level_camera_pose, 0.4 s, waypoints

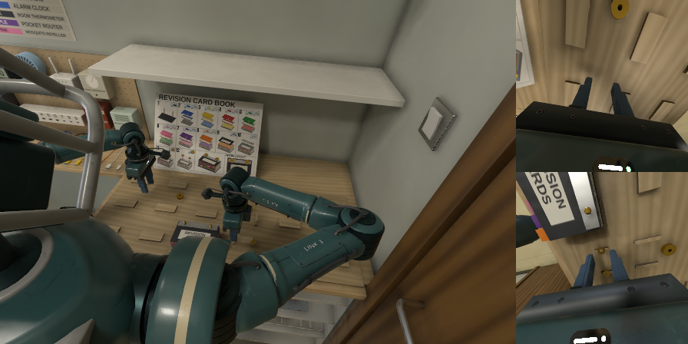R -32 647 465, 0 100 -1, 12 1 99, 28. L -352 646 650, 0 100 0, -11 0 -99, 36. Base. Camera 700, 4 65 76, 100 -6 0
R492662366500600499512501599028 L412661413500600500489500401036 B500500500

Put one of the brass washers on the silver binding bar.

R492668366500600500512501599028
